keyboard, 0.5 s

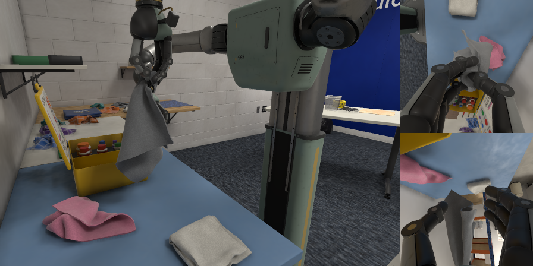R -167 201 745, 22 72 -65, 95 1 32, 60, tips 0 -40 145, 23 38 147, 0 38 147, -23 38 147. L -112 22 558, 1 100 0, -78 1 -63, 2, tips 0 10 144, 23 9 142, 0 -9 147, -23 3 143. Base. Camera 412, 0 28 96, 100 -1 0

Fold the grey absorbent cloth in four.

R> d1 r11 s4 k4 l2 x13 thumb 0 3 0 index 0 -2 0 middle 0 -2 0 ring 0 -2 0 L> q21 x2
